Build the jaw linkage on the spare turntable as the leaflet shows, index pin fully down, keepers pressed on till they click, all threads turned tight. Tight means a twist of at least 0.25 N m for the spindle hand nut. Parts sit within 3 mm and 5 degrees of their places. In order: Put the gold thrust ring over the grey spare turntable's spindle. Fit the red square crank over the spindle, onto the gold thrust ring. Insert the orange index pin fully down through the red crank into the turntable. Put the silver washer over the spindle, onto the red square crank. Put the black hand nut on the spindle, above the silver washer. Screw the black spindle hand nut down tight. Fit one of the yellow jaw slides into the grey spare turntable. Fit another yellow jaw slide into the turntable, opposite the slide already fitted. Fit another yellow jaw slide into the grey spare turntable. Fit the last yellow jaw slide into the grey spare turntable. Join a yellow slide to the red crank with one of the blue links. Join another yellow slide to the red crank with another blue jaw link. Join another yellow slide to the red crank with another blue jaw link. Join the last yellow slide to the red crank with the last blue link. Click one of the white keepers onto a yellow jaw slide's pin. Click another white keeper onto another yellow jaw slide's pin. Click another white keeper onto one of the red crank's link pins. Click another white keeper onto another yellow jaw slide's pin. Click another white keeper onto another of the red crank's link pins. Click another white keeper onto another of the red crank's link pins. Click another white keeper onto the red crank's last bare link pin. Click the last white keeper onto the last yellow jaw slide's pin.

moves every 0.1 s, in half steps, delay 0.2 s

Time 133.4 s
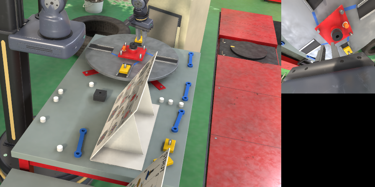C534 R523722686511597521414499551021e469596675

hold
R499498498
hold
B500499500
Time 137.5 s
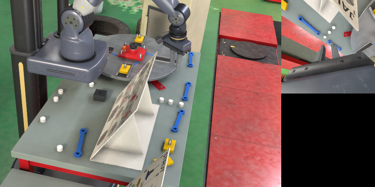C534 R556704595506600507434499575021e493593612

R502532389494520508500
R500538409494516505500
R500540438495510504500
R499538462
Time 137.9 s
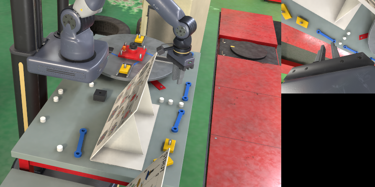C534 R557709570501600502448499585021e500600601

R500530482497502500500
R499520493
R498510501500500500500
hold
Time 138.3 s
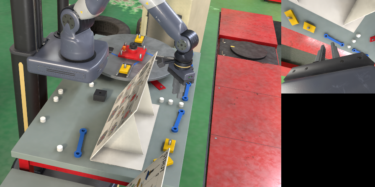C534 R557716563500600500452500587021e503604597

hold
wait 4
R497500503
hold
hold
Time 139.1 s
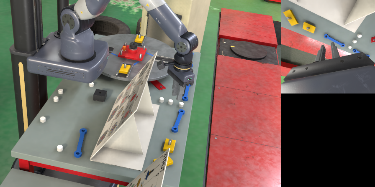C534 R557718563500600500451500587021e503604597

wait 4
R498498488500496500509
R494502474500490500500
R491520451500472500500
R490538431499452498500
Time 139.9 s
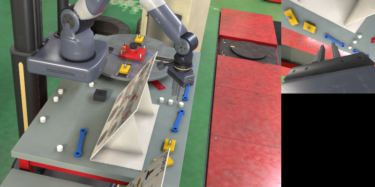C534 R557718560499600500448500586030e503605595

R489548421499438498500
R488550419499430498500
R488554429499432498500
R490556441499440498500
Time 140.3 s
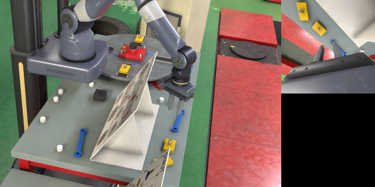C534 R555727544500600500417500556030e506614585

R493552459500456500500
R494546474500470500500
R497530487497484500500
R497518497
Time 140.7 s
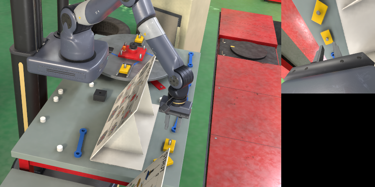C534 R553739535500600501403500525030e508623576

R498508501
hold
hold
hold
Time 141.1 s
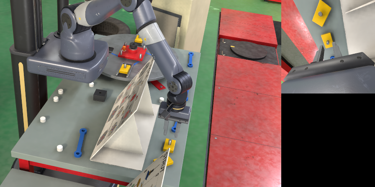C534 R553742534500600500403500522030e509625576

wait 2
R500512503
R501528504502498499500
R501542504
R500544503500500500500
R500534500
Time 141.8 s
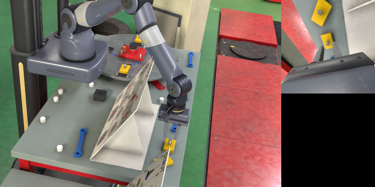C534 R553747535500600500402500521030e511628574

R498522501
hold
R498502501
hold
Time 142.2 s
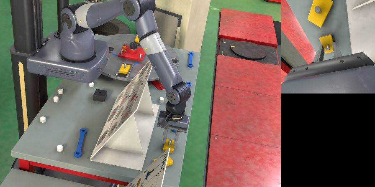C534 R554753535500600500402500522030e512632573

R498498501500500500470
hold
hold
hold
hold
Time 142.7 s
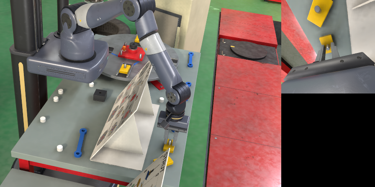C534 R554753535500600500402500522012e512632573

hold
R497492500
R497478500
R500460500
R500450500
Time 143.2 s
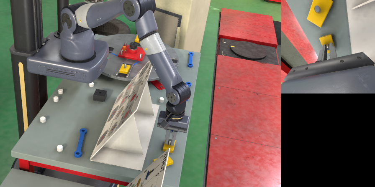C534 R553752535500600500402500522011e512631574

R498452501
R498464501
R498478501
hold
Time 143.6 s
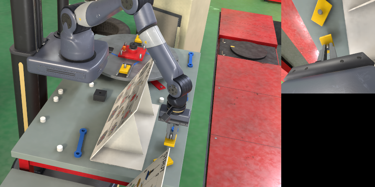C534 R554743535500600500402500522011e509625576

hold
hold
R501492514
R507486533
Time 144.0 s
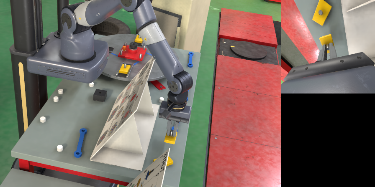C534 R554741535500600500402500522011e509625576

R509478565
R509474593
R506470614
R504472624
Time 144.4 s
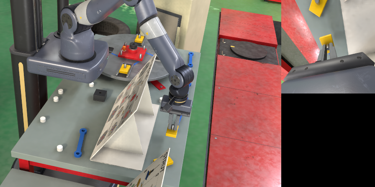C534 R556738547500600500402500522011e510619583

R502476631
R500482629
R499486631
R496490628501496502500
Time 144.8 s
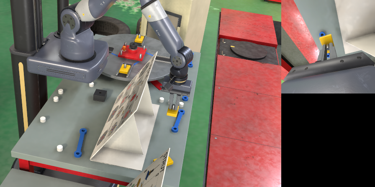C534 R557734575500600500402500522011e510609599

R495492629503480500500
R494494632503462500500
R495494629500446500500
R493496627500434500500
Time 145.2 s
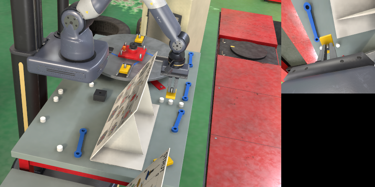C534 R556732603500600500400500507011e510604614

R495498626503426500500
R495498623503424500500
R495498623503420500500
R495498620502420499500
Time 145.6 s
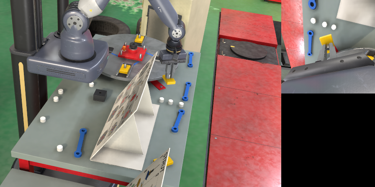C534 R555732630500600500410500456011e510603629

R496500625500420500500
R498500626501424502500
R498498626501430502500
R498498626503438500500
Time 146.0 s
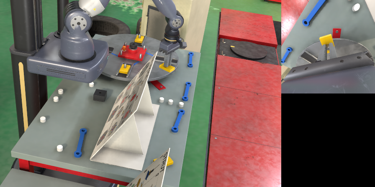C534 R555733656499600500448499414011e510604644

R499498612502456499500
R500498591502476499500
R500498562503490500500
R499500540
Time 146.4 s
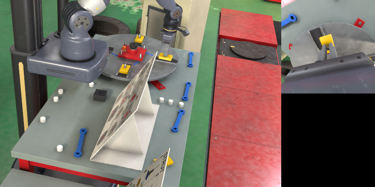C534 R554733681499600500479500402011e509608657

R501506520
R499510506500500500500
R499506498
hold
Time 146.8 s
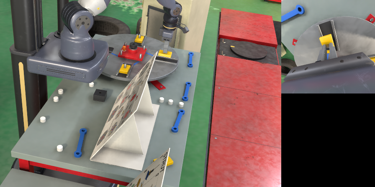C534 R555734686498600501480500402011e510610661

hold
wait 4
R499496496
hold
R499496498
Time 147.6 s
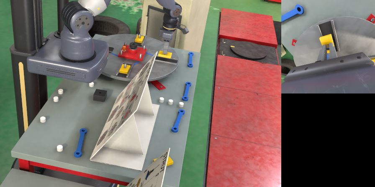C534 R555735686498600501480500402011e510610661

hold
hold
hold
hold
hold
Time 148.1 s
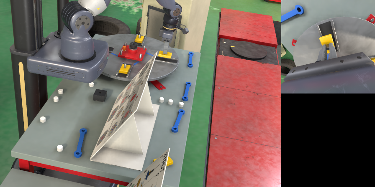C534 R555735686498600501480500402011e510610661

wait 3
R499498496
R499502493
R501504492
R502504490
R502504490
R499504493
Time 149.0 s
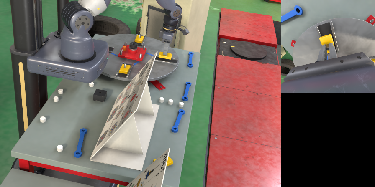C534 R555736685498600501480500402011e511611660

R499504496
R499504498
R499504498
R499506498
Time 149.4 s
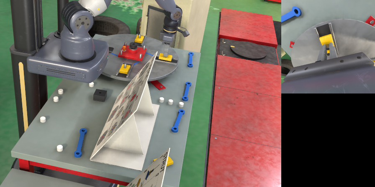C534 R555738684498600501480500402011e512612660

R499506498
R499504498
R497504497499500498510
hold
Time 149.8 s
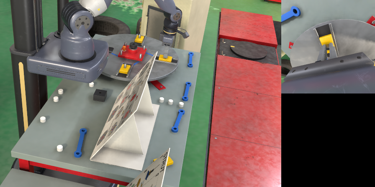C534 R555739684498600501481500402011e513613661

hold
hold
hold
hold
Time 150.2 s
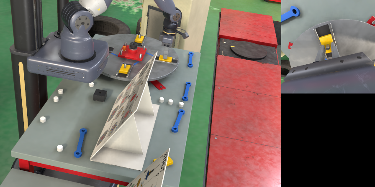C534 R555740684499600500481500402021e513613661

R499486498
R499476498500500500509
R502468490
R509468477
R521476447
R529488419
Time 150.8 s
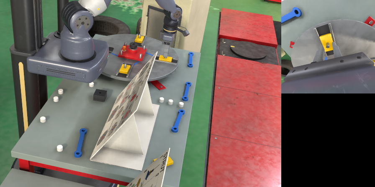C534 R556735682499600500480500402030e511609658

R536496395501498502500
R537500384
R534502381500494500500
R529502381500492500500
